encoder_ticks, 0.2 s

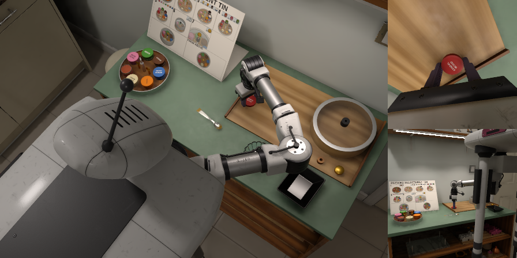R joints 51 90 -98 107 -93 83 -10, 721 17 21, 0 -1 -100, -91 41 0, 49. Torso joints 638. Base. Camera 45 -337 1312, 31 32 -89, 58 -81 -9
2628,3069,935,3265,996,2993,1935,49,638,0,0,2048

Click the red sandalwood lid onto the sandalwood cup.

2629,3072,938,3267,999,2995,1937,37,638,0,0,2048
